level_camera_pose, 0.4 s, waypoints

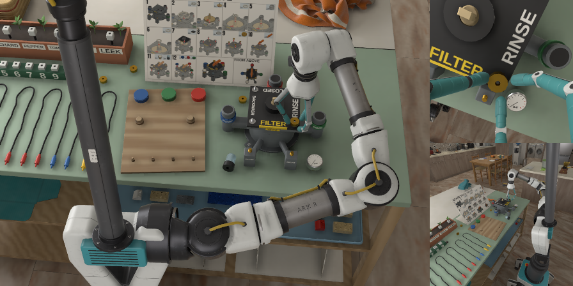R 202 1275 960, 0 100 0, 98 0 -21, 30, tips 0 -24 200, 17 11 199, -18 10 200. Base. Camera 1411, -2 82 57, 100 2 0
R551819490500600500598500479030t500500500i500500500m500500500 B500500500

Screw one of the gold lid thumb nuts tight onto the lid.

R549819492500600500598500479027t500505499i501499500m500500499
